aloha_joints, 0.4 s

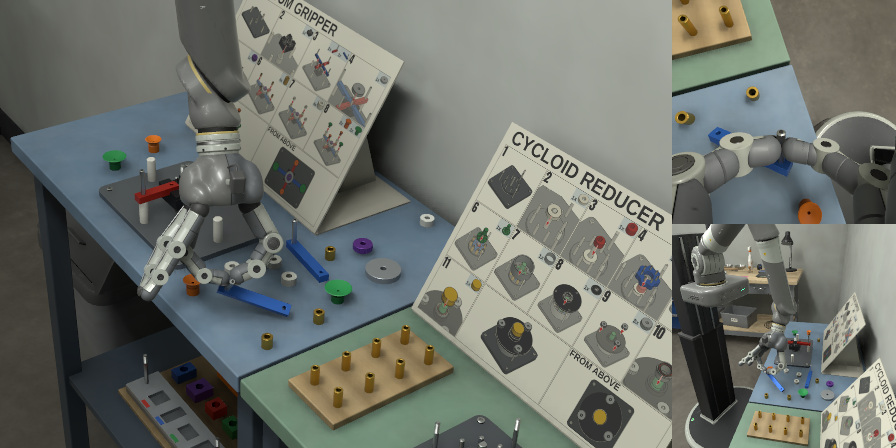R joints 14 49 16 126 -97 49 -116, 450 -134 70, -3 -50 -86, -100 -1 4, 0, tips 0 -15 158, 30 112 167, 0 8 160, -30 108 169. Torso joints 919. Camera 224 -1316 962, 25 80 -55, 96 -27 5
[0.246, 0.861, 0.271, 2.193, -1.689, 0.860, -2.030, 0.00, 0.000, -0.015, 0.158, 0.030, 0.112, 0.167, 0.000, 0.008, 0.160, -0.030, 0.108, 0.169, 0.919]

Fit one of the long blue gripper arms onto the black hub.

[-0.156, 1.044, 0.090, 2.265, -2.084, 1.244, -1.765, 0.00, 0.000, -0.005, 0.152, 0.030, 0.113, 0.166, 0.000, -0.006, 0.152, -0.030, 0.105, 0.171, 0.918]
